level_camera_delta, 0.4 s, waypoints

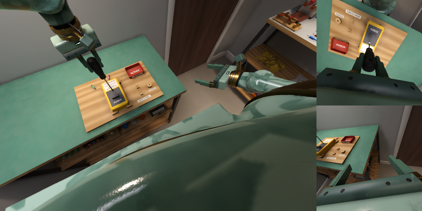R 229 418 362, -68 44 59, 65 -2 76, 110. L -242 309 303, 0 100 0, -79 0 -61, 32. Camera 537, 0 91 41, 100 0 0

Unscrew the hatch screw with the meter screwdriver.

R500500500500500500500 L500502498500396499491
